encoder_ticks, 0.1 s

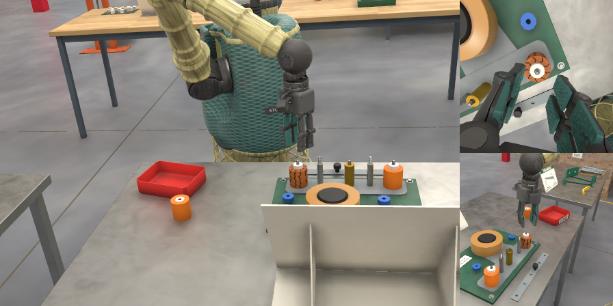R joints 148 17 36 102 -35 -64 108, 700 -66 141, -1 0 -100, -91 -41 1, 40. Torso joints 461. Camera 1927 -448 754, -89 14 -44, 20 97 -10
3732,2239,2458,3206,1655,1320,3281,40,461

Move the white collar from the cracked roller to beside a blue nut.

3737,2236,2449,3206,1655,1323,3296,40,461
